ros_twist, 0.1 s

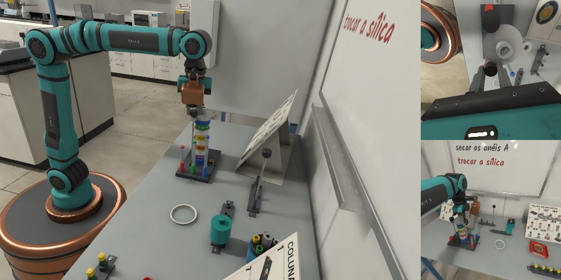R 674 -39 247, 0 0 -100, 99 16 0, 27. Camera 855 -831 588, -12 87 -49, 98 18 7

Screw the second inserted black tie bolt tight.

twist: {linear: {x: 0.000, y: 0.000, z: 0.000}, angular: {x: 0.00, y: 0.00, z: -2.05}}
gripper: {position: 0.018}
